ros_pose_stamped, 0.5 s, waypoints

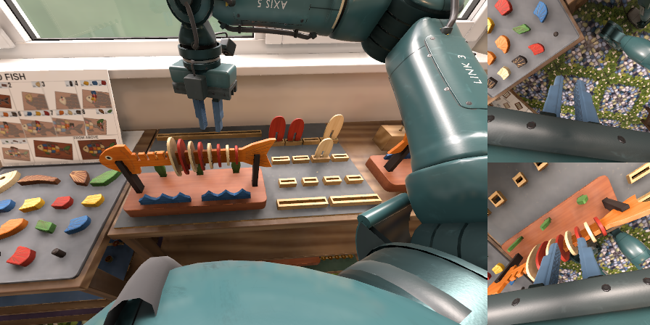R 444 -104 954, 1 1 -100, -63 -77 -1, 26. L 343 311 990, 1 1 -100, -92 -39 -1, 17. Base. Head -24 45. Camera 104 -33 1173, 65 -29 -71, -41 -91 0
right_pose: {position: {x: 0.4444, y: -0.1044, z: 0.9544}, orientation: {x: -0.942, y: 0.337, z: -0.002, w: 0.004}}
right_gripper: {position: 0.0260}
left_pose: {position: {x: 0.3434, y: 0.3107, z: 0.9897}, orientation: {x: -0.833, y: 0.553, z: 0.000, w: 0.005}}
left_gripper: {position: 0.0170}
base: {forward: 0.0000, left: 0.0000, turn_left: 0.000}
head: {pan: -0.418, tilt: 0.784}

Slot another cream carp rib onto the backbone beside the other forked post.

right_pose: {position: {x: 0.4253, y: -0.2875, z: 0.9132}, orientation: {x: -0.803, y: 0.596, z: 0.000, w: 0.001}}
left_pose: {position: {x: 0.3434, y: 0.3105, z: 0.9896}, orientation: {x: -0.833, y: 0.553, z: 0.000, w: 0.005}}
head: {pan: -0.417, tilt: 0.784}
